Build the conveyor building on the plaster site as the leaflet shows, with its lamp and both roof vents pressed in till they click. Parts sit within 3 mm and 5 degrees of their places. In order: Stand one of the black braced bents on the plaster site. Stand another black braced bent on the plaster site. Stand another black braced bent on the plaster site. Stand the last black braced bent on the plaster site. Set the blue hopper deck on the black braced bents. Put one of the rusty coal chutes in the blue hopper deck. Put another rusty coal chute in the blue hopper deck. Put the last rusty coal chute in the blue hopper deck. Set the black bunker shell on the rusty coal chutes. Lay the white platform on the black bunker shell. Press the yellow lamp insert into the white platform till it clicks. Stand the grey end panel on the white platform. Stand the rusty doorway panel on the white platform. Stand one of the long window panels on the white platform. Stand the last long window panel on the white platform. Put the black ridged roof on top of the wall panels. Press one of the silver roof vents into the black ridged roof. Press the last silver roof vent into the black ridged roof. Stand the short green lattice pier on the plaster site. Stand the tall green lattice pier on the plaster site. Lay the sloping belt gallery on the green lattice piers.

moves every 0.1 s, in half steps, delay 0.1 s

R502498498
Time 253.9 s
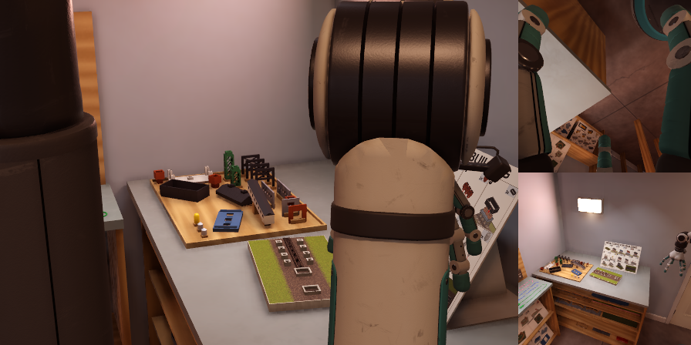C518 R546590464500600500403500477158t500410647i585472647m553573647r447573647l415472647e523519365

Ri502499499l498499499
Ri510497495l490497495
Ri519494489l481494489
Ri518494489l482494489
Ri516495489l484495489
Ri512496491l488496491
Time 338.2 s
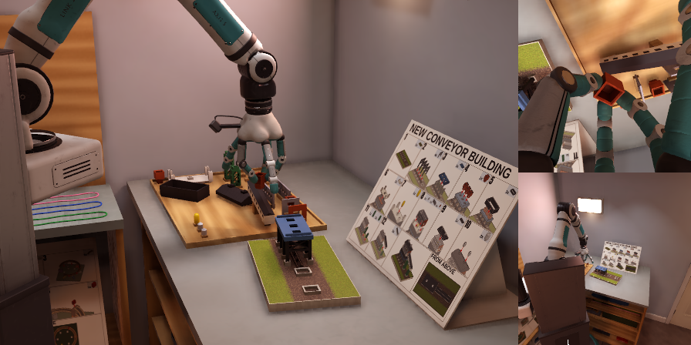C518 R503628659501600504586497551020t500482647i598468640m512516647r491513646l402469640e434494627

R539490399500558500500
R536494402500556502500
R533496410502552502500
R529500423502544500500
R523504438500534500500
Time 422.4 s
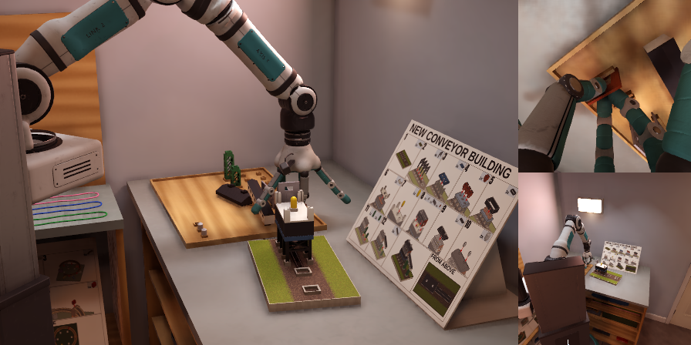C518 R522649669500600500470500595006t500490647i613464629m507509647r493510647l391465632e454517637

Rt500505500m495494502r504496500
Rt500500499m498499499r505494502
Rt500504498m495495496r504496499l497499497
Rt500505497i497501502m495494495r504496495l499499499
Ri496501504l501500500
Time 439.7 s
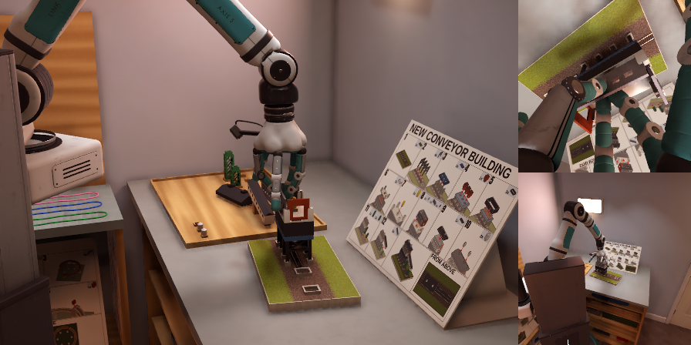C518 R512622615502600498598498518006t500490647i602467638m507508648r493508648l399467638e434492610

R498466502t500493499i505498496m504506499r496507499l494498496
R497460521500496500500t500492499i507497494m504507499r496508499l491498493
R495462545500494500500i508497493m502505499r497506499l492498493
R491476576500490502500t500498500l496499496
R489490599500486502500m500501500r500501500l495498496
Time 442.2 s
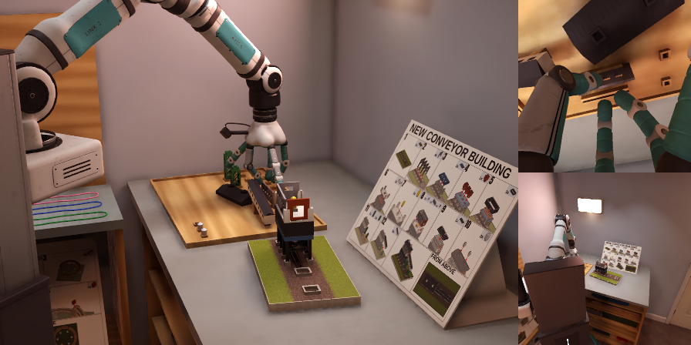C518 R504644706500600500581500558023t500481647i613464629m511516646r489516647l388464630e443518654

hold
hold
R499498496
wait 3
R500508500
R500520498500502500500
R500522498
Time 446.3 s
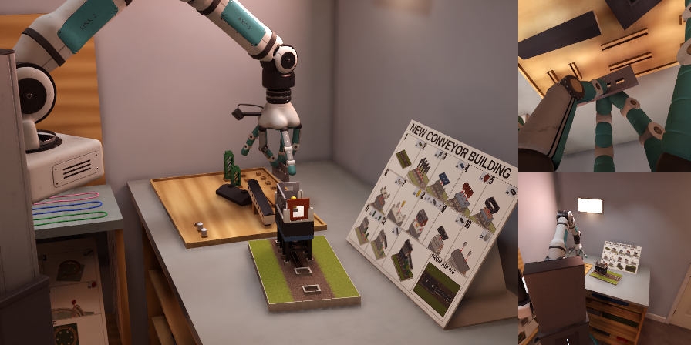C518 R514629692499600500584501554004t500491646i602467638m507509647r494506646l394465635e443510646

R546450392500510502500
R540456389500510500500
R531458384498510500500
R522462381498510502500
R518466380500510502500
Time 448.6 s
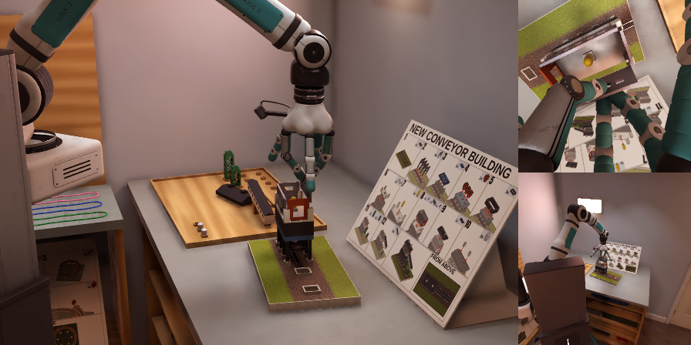C518 R524614620496600502594503533003t500491646i602467638m507509647r494506646l394465635e441496611

R498500500
R498504498502500502500
R498506498
R498506498502500502500
R498504500
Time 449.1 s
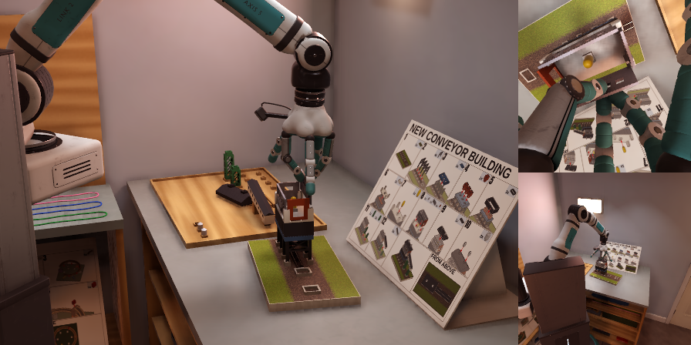C518 R524615620495600503594504533003t500491646i602467638m507509647r494506646l394465635e442497611

R496506499
R496508499
R498512498
R498512500
R498512500
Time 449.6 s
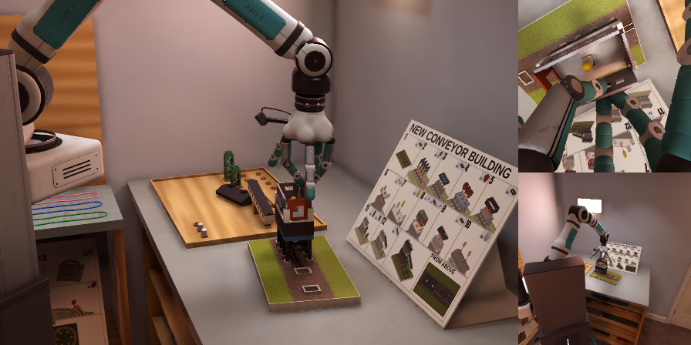C518 R524618620494600503594504533003t500491646i602467638m507509647r494506646l394465635e443498611

R496512501
R498512498
R498510498
R498510498
hold
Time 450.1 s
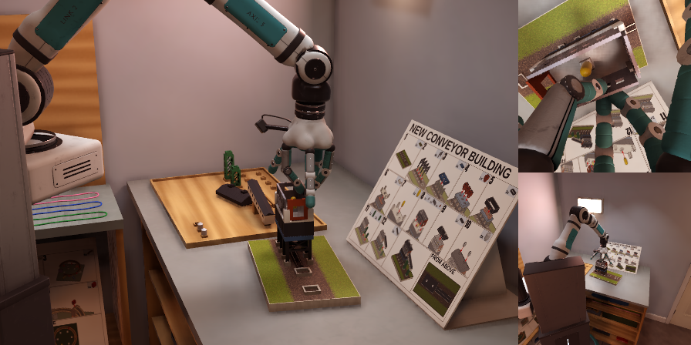C518 R524622620494600503594504533003t500491646i602467638m507509647r494506646l394465635e445499611

hold
R498498500
hold
Rr502497498
Rt500501499m499499499r501499499
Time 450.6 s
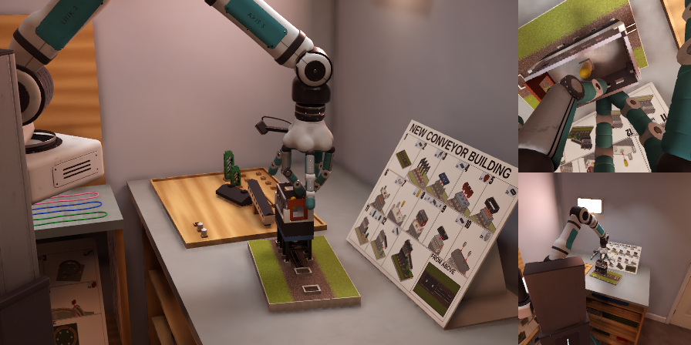C518 R524622620494600503594504533004t500491646i602467638m507509647r494506646l394465635e445500611

Rt500499500m500501500r500501500
hold
Rt500499500m501501500r500501500
Rt500499500m501501500r499501500
Rt500498500m501501500r499502500
R498488498t500495500i501500499m503504500r497505500l499500499
R498474498t500492500i506498496m503505500r496507500l497499497
R498472500i508497494r496507501l495499496
R498484500i508497494l495498495
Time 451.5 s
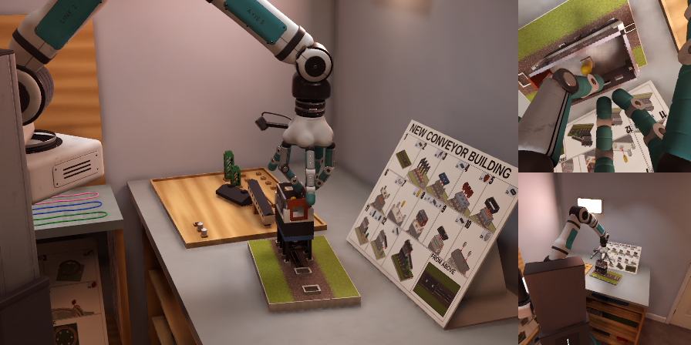C518 R524619620495600503594504533017t500483646i606466636m511514647r491512645l393465634e444499611

Ri505498496
Ri503499497l498499498
hold
R490492514t500496500i502499498m502503500r498504500l499500499
R481482535500498500500t500493500i503499497m504506500r496506500
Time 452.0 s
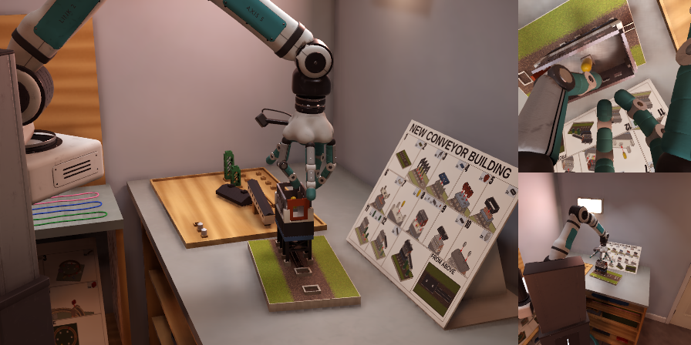C518 R524618620494600503594504533023t500481646i610464632m512516647r489515646l388463629e443498611

R473480559500496498500t500490500m506508500r494509500
R464488580t500489500m507510500r493510500
R459498591500496498500t500489500m507510500r492510500
R458504595500496498500t500489500m507510500r492510500
R458508595500496498500t500489500m507510500r493510500
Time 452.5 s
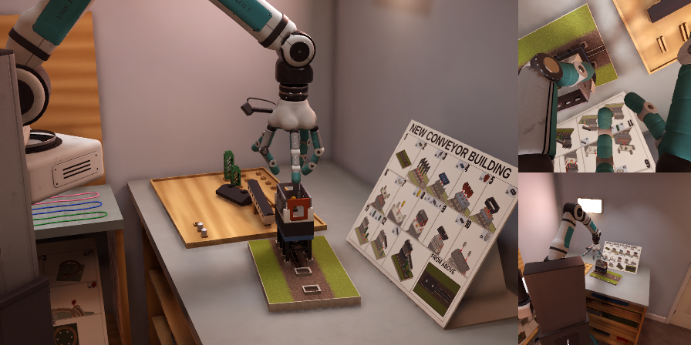C518 R516616639496600502593503536052t500466646i612464630m520527647r480527646l388463629e438495617

R458510595500496498500t500488500m507510500r493510500
R458512595500496498500t500488500m507510500r493510500
R458514593500496500500t500491500m506508500r494508500
R458518593502496500500
R458520593502496498500
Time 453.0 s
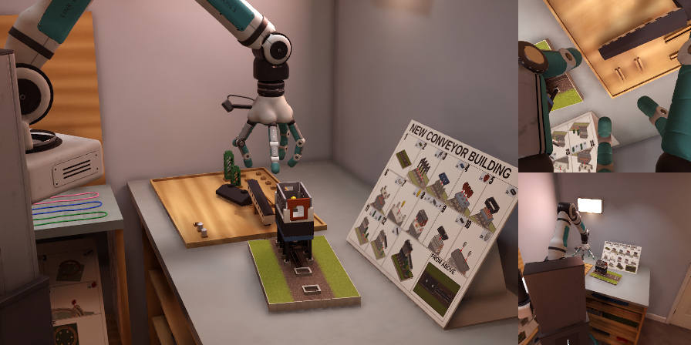C518 R506619665497600501592502540085t500449646i612464630m530540647r471541646l388463629e434495628

R457522591500496498500
R460522593500496498500
R461528591502496500500
R461530591502496500500
R461536587500496498500
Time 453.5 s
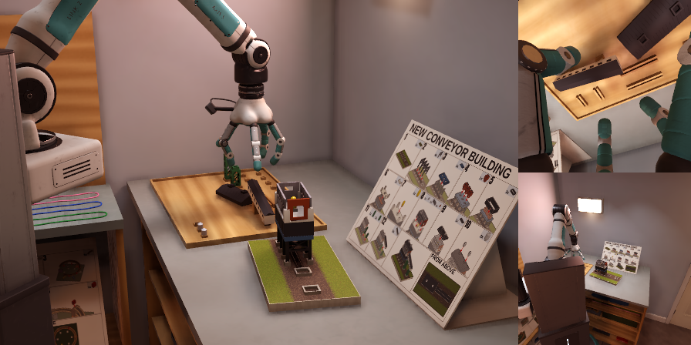C518 R495627690498600500590501543088t500448646i612464630m531542647r469542646l388463629e433499640

R463540587500496498500
R465550578502496498500
R470558567502496500500
R479560548
R488556526
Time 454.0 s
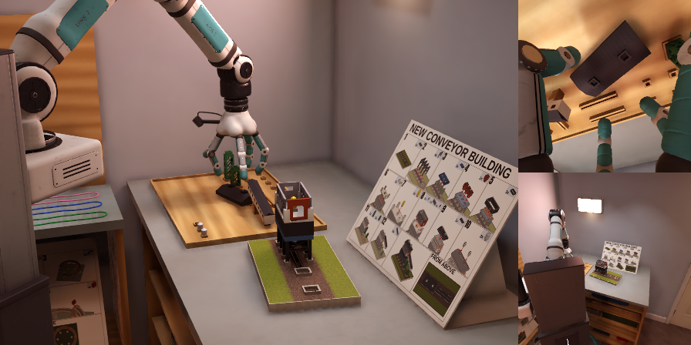C518 R486640711500600500589501546088t500448646i612464630m531542647r469542646l388463629e434508654

R495540507
R498516500
R500500498
hold
R500498498500500498500
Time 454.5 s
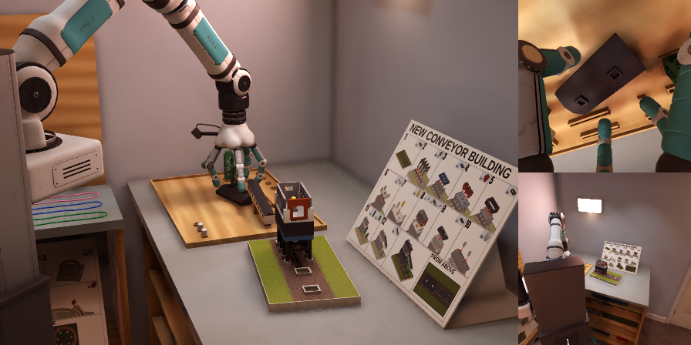C518 R485647713499600500589500546088t500448646i612464630m531542647r469542646l388463629e435514659

hold
R500502498
R500514498
R502524498
R500530498
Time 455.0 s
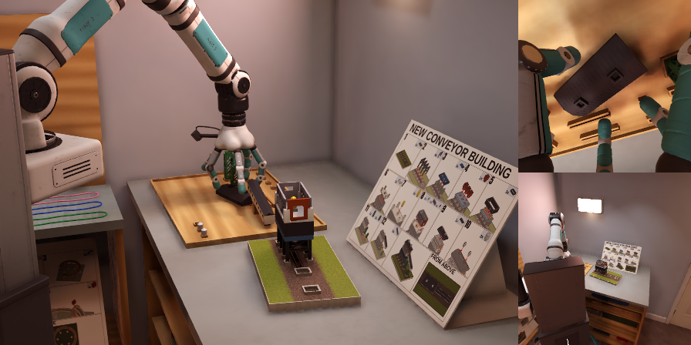C518 R485650713500600500589500546088t500448646i612464630m531542647r469542646l388463629e436516660

R500530498
R500524498
R500518498
R500508498
hold
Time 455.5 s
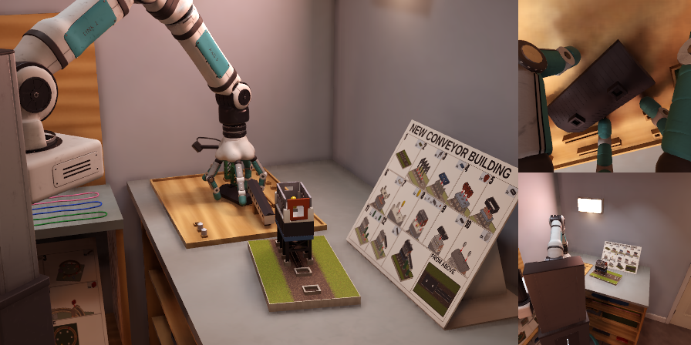C518 R485656713500600500589500546088t500448646i612464630m531542647r469542646l388463629e438519661

R500498498
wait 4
R502500498
hold
hold
hold
Rt500502500i501500499m499498500r501498500
Rt500505500m497496500r503496500
hold
Rt500505500m497496500r503496500
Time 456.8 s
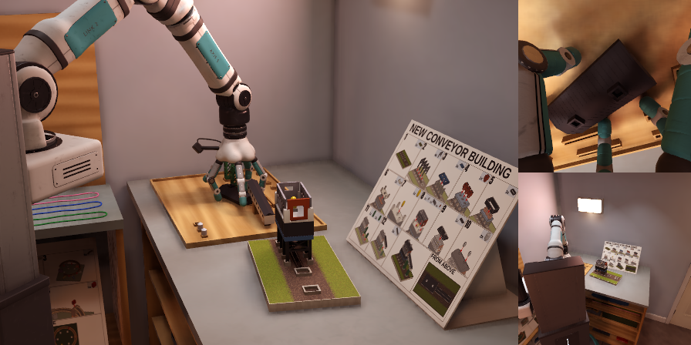C518 R486656713500600500589500546085t500450646i611464631m530541647r470541646l388463629e438519662

Rt500505500m497496500r503496500
Rt500505500m497496500r503496500
Rt500505500m497496500r503496500
Rt500505500m497496500r503496500
Rt500499500m497496500r501499500
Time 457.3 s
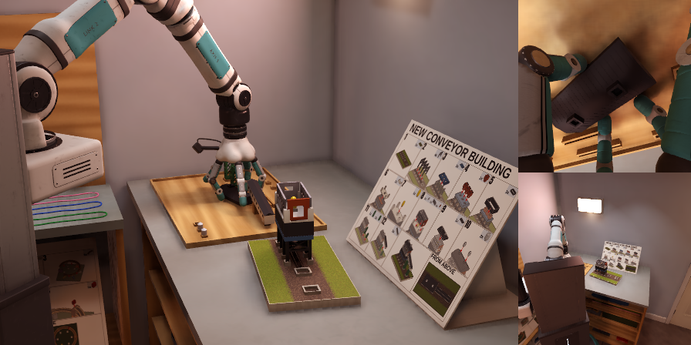C518 R486656713500600500589500546071t500458646i610464632m526535647r474535646l388463629e438519662

Rt500499500m497496500r499500500
Rm497496500r499500500
Rm497496500
Rm497496500
Rm497496500
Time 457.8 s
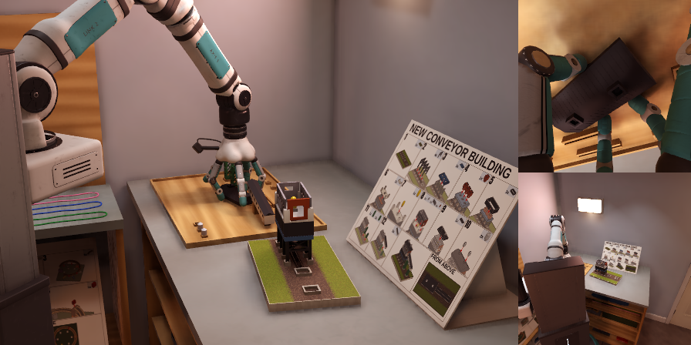C518 R486656713500600500589500546066t500457647i610464632m521529647r474535647l388463629e438519662

Rt500502499m499498499r501498499
Rt500506498i500500499m497497498r503496499l503501503
R499496496t500507498i497501503m498497498l505502504
R500490498t500506499i495502504m498496498r503497499l506502505
R500484498i496501504l506502505
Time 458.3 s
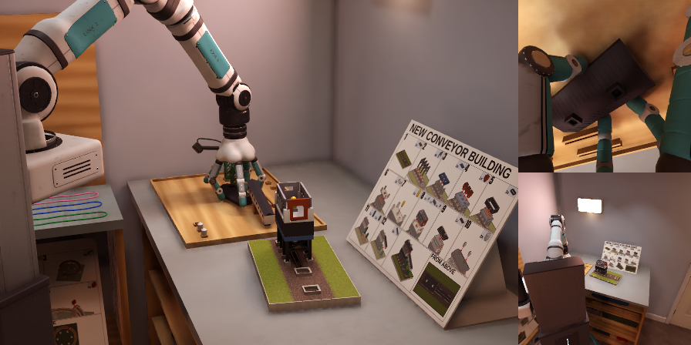C518 R486656713500600500589500546062t500459646i607465635m520528646r476533646l392465633e438519661

R500480498i496501503l506502505
R500480498i496501503m499495499r501497500l506502504
Ri497501502l506502504
R500494498r500497500l506502504
hold
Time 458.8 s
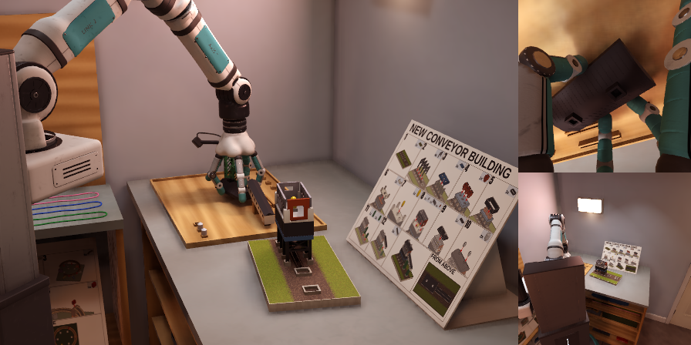C518 R486652713500600500589500546062t500459646i600468640m520528646r477533646l400467638e437517660

Rr500497499l505502503
R500492498l505502503
R499470496
R501442492
R505414483500502500500
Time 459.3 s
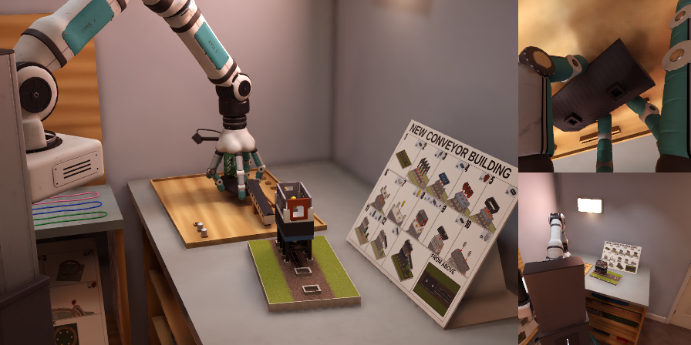C518 R486648713500600500589500546062t500458646i598468641m520528646r476533646l406470643e436515660

R510398472500504500500
R517390453500506500500m500495499
R522392432498510500500
R529402411498512500500
R535416398498514500500
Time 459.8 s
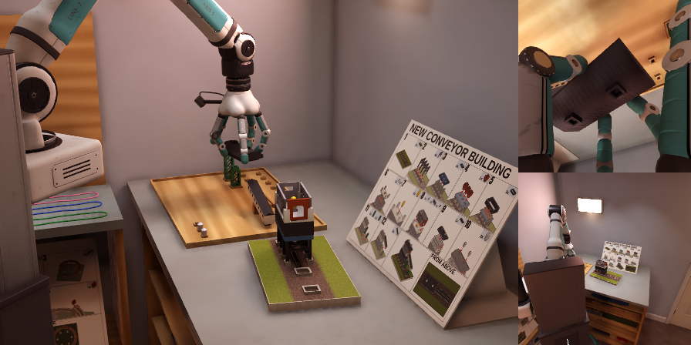C518 R490622701501600500591499541062t500458646i598468641m520528646r476533646l407470643e430500647

R541434386498514500500
R543448382498516500500
R544462376498516500500
R543472372498516500500
R545484370498518500500
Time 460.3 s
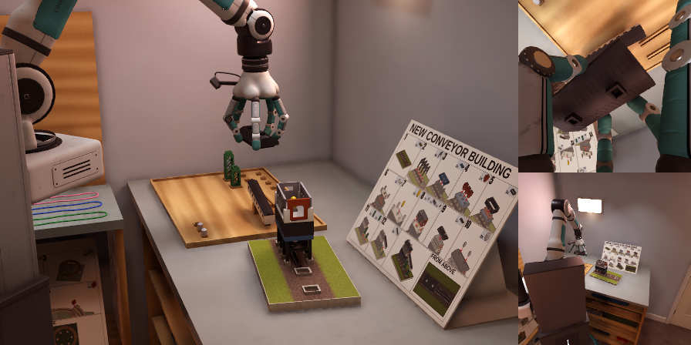C518 R501607670501600500596499528062t500458646i598468641m520528646r476533646l407470643e426490630

R545492372498518500500
R545500372496516501500
R543506372496516499500
R540516379498516498500
R536520391498516498500m500495499r499497500
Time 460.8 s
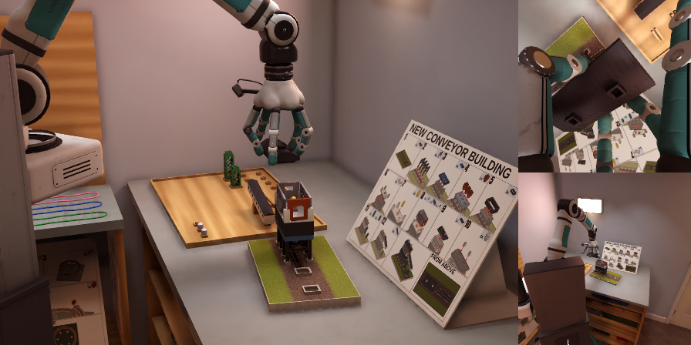C518 R514607633500600498599500511062t500458646i598468641m520528646r476533646l407470643e430490616

R529524415498512498500
R521526436498508498500
R512528462
R505528483500502500500
R499518496
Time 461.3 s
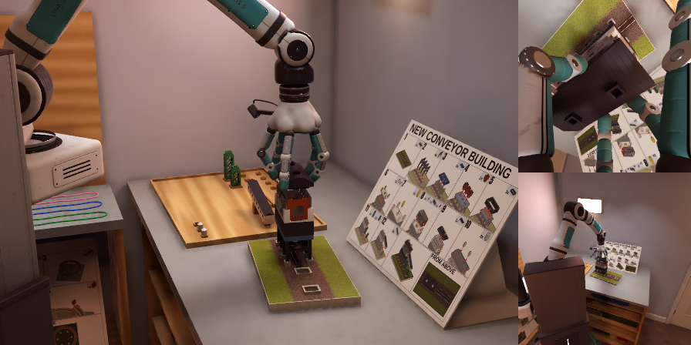C518 R519614619500600498600500505062t500458647i598468641m520528647r476533646l407470643e435492612

hold
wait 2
R498498498
hold
R498500498
R498504500
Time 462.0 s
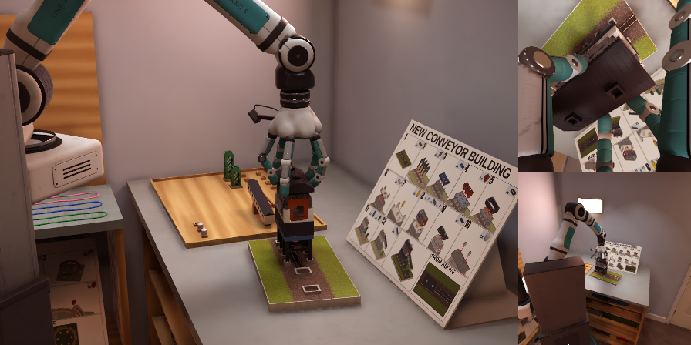C518 R519616618500600498600500504062t500458647i598468641m520528647r476533646l407470643e437493611

R498508500
R498508500
R498508498
R498510498
R498508498
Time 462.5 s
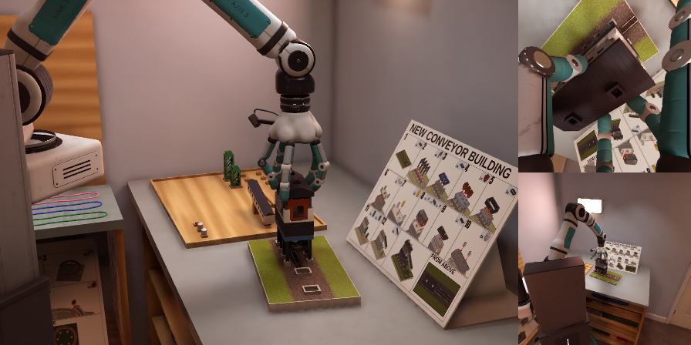C518 R519619618500600498600500504062t500458647i598468641m520528647r476533646l407470643e438494612

hold
hold
hold
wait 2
R496498501
hold
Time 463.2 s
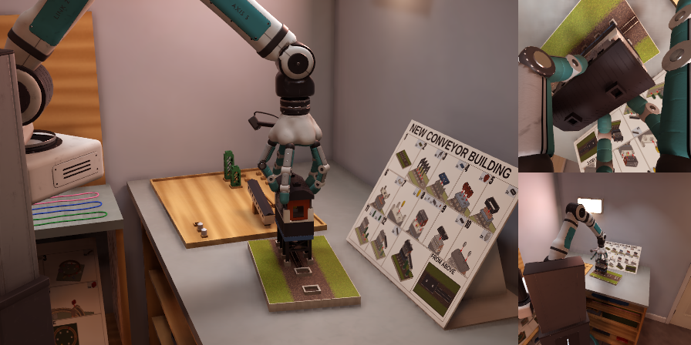C518 R519620618500600498600500504062t500458647i598468641m520528647r476533646l407470643e438495612

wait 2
Rt500505499i503499498m500496499
Rt500502500i501500499m500499500r500499500
Rt500499500i501500500m500501500r500501500
Rm501501500r499501500
Rt500499500r499501500
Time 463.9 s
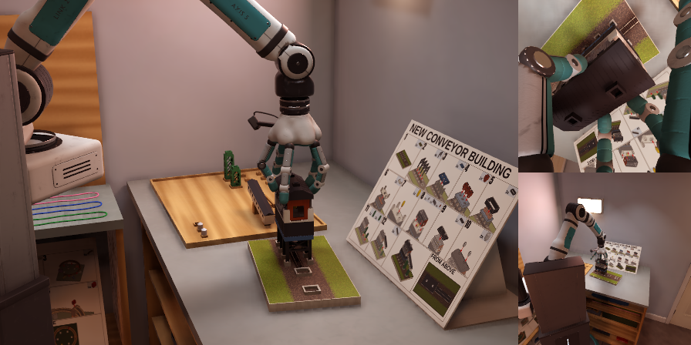C518 R519619618500600498600500504063t500458647i599468641m520528647r476533646l407470643e438495612

R498496498t500499500m501501500r499501500
R498486498t500497500m502503500r498503500l499500499
R498474500t500494500i505498497m505506500r496504500l493498496
R498462500t500496500i509497493m506508500r497503500l487496492
R498458500t500499500l486495490
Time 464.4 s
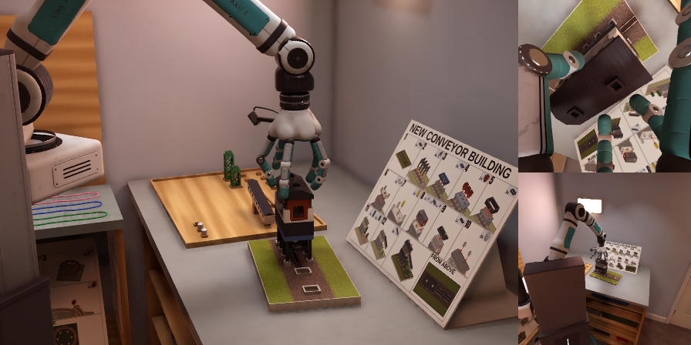C518 R519615619500600498600500504075t500452647i603467638m525534647r473537647l401468640e436493611

R498472498i508497493r500501500l488496491
Rl492497493
Ri507498494
Ri506498494
R496494501t500502500i504499496m499498500r501499500l498499499
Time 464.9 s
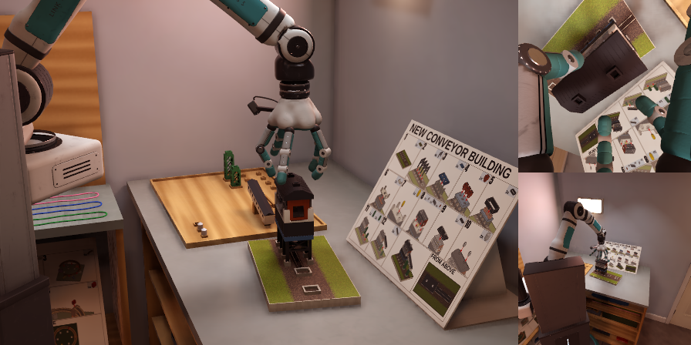C518 R519612618500600498600500504078t500453647i610464632m527538647r473538647l388464630e435492611

R487476506500498500500t500506500m497495500r503496500
R476462516t500509500m495493500r505493500
R456470531500494500500t500511500m493491500r506491500
R440492544500492500500t500511500m493491500r507490500
R433514549502490500500t500511500m493490500r507490500
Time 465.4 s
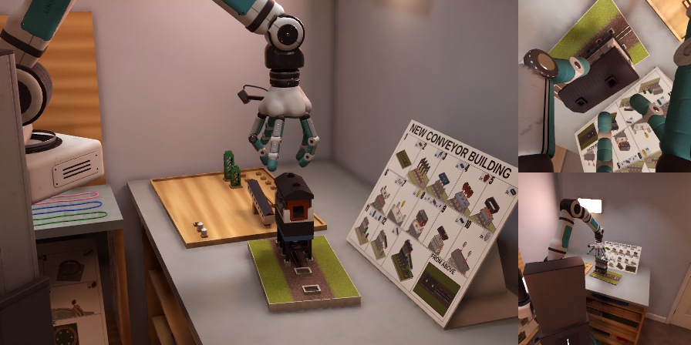C518 R511606625501600498600500508055t500465647i609465633m521529647r479529647l387463629e427487613

R433528549502490500500t500511500m493490500r507490500
R434536546502492502500t500511500m493490500r507490500
R436538544500492502500t500511500m493491500r507490500
R438542544500492502500t500507497i503499497m496494497r504495497l502501501
R440544544502490500500t500501499i504499496m499498499r501499499l500500501
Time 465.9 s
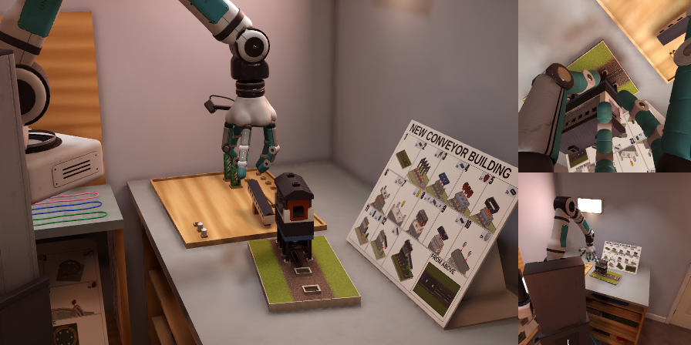C518 R495615636500600498599500515025t500480647i609465633m512517647r488517647l387463629e421485616

R442548541502492500500t500502500m499498500r501498500
R441548539502492502500t500506498i503499497m497496498r503496498l500500501
R443550539502492502500t500515492i500499500m492489493r508489493l503501503
R445552539502492500500t500500501i504499496m500500501r500500501l499500500
R445556539502492500500t500499500i503499497m499500500r500500501l501500500
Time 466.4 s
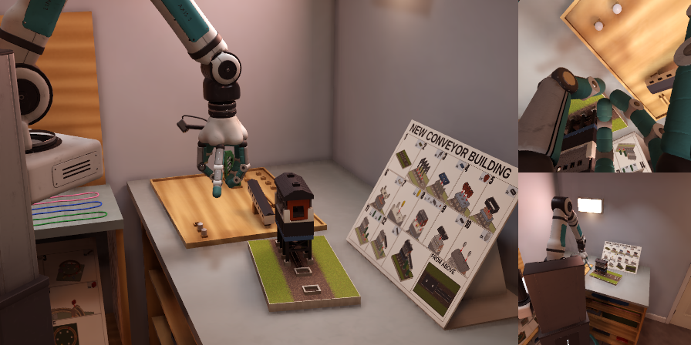C518 R479630649500600499597500524006t500491641i609464633m507509643r493509642l389464631e422487623

R447558536502492500500t500503498i500500499m497497498r503497498l504501503
R451558534502494500500t500497502i503499497m501502501r499502501l499499499
R456560531502494502500t500495503m503504502r498503502l497499498
R471558521i507498493
R483550511500498500500t500497502i504499496m502503502
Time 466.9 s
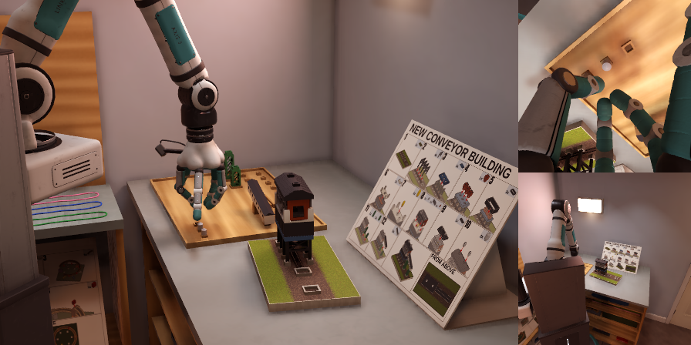C518 R468644657500600500596500529015t500485645i609465633m509512645r491513645l388463629e426491631

R492528503t500499501i504499496
hold
hold
hold
hold
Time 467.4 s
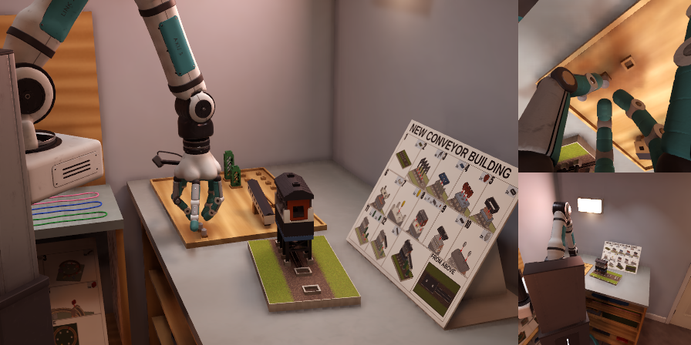C518 R466650658500600500596500529019t500483647i609465632m510514647r490514646l387463629e430495635

R500500498
hold
R502500498
R502500498
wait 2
R498510498
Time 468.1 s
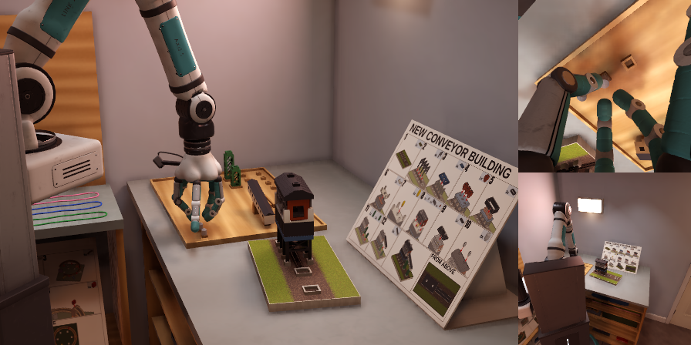C518 R467650658500600500596500529019t500483647i609465632m510514647r490514646l387463629e431495635

R497522496
R500524498
R500518498
hold
hold
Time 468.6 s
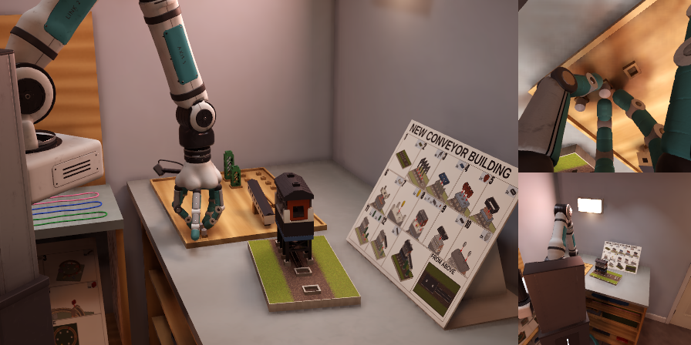C518 R466655658500600500596500529019t500483647i609465632m510514647r490514646l387463629e434498637

R500498498
hold
Rt500502500m499499500r501499501
Rt500505500m497496500r502497501
Rt500505500r503496500
Rt500505500m497496500r504495500
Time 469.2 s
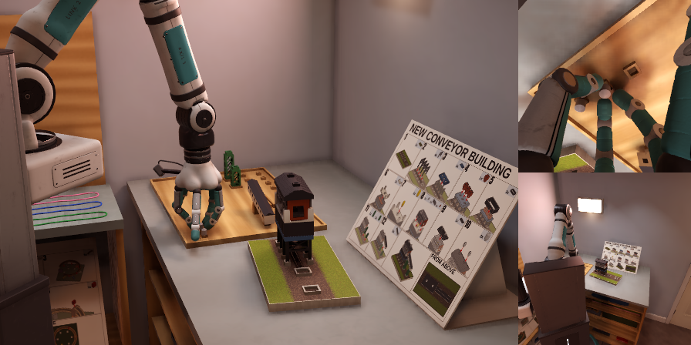C518 R466655658500600500596500529014t500486647i609465632m509513647r491513647l387463629e434498637

Rt500505500m497495500r504495500
Rt500502499m499498499r501499499
Rt500507495i502499498m496495495r504495495l501501501
Rt500513491i499500501m493491492r507491492l504502504
Rt500516489i496501503m491489491r508489491l507502506
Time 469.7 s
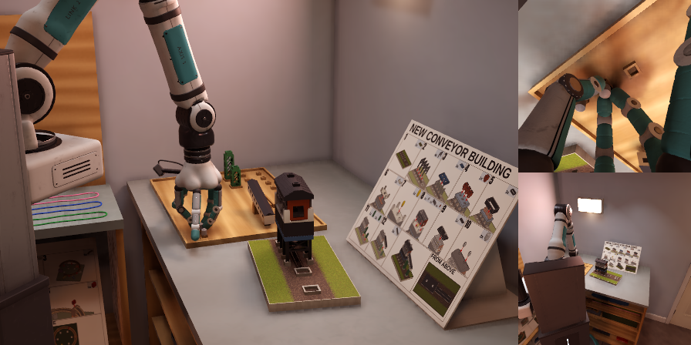C518 R466655658500600500596500529010t500487647i609465633m508510647r492510647l387463629e434498637

R500494498t500515491i494502504l508502507
R498486498i494502505r508490493l507502506
R498480498i494502504l506502505
R500480500i494502504m492489493
R500488498i497501502l503501502
